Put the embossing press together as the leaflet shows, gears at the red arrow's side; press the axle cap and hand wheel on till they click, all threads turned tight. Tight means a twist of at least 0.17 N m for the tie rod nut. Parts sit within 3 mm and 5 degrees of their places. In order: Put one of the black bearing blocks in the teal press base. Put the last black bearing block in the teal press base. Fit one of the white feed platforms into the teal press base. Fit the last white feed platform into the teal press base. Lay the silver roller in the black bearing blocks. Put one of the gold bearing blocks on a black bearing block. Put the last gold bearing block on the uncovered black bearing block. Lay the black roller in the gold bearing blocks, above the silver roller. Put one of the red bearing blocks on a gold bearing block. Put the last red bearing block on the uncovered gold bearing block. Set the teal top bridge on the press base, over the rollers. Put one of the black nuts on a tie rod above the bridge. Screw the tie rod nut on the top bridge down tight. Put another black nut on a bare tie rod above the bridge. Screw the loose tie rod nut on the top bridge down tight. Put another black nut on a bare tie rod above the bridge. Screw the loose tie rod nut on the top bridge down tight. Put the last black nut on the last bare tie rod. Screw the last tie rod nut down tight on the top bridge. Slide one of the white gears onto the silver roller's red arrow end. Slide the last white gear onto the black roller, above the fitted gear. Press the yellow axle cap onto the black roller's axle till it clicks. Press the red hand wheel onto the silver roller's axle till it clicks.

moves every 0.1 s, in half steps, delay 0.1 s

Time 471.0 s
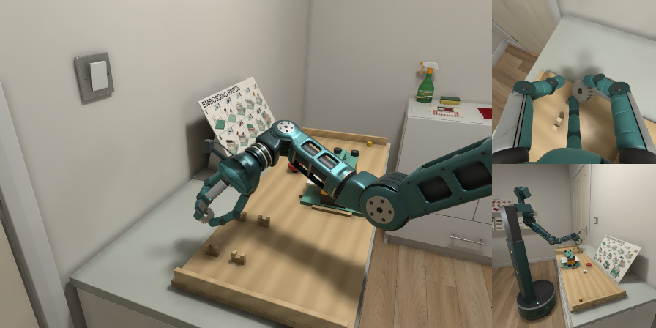C524 R478605411433573488530543585035t500475652i523513654m477513655e567586388

R520484540535494507500
R520484540535492507500
R520484538536492505500
R521484536536492505500
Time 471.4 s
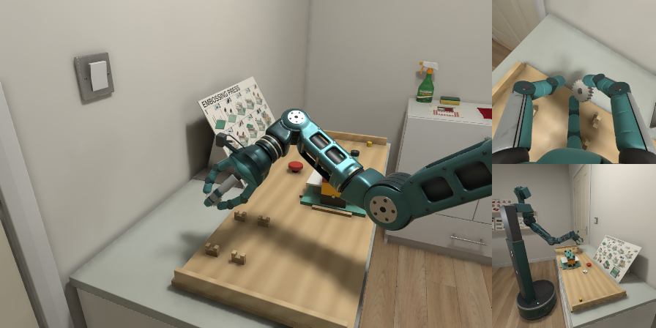C524 R482601421428569504524520595035t500475652i523513654m477513655e569586389

R523484534534492505500
R525484533534490503500
R525484533536490503500
R525484531536490503500
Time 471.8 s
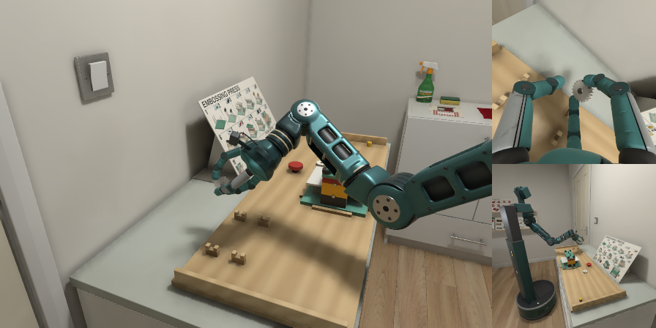C524 R487597430424563518516491598035t500475652i523513654m477513655e572587390

R525484529534488501500
R526482527534488501500
R526480527534488501500
R524482526534488501500
